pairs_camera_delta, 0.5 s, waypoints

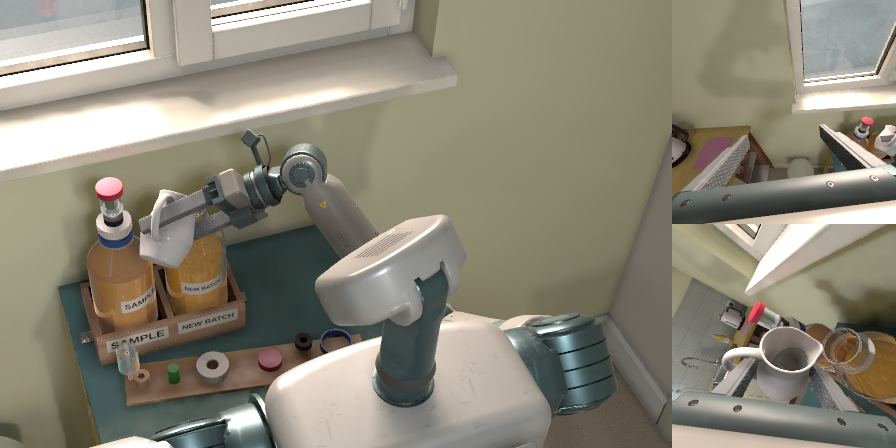R -284 14 1791, -90 39 18, 30 28 91, 83. L -556 -17 1337, -45 -10 89, 86 -29 41, 128. Base. Camera 1598, 5 -69 -72

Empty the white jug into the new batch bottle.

R: position x=+1 y=-8 z=-6 rotation rx=-8.2 ry=-2.3 rz=+1.7 grip=-13 | L: position x=+1 y=+0 z=-1 rotation rx=+0.0 ry=-0.1 rz=+0.1 | base forward=-1 left=+1 turn_left=+0.0
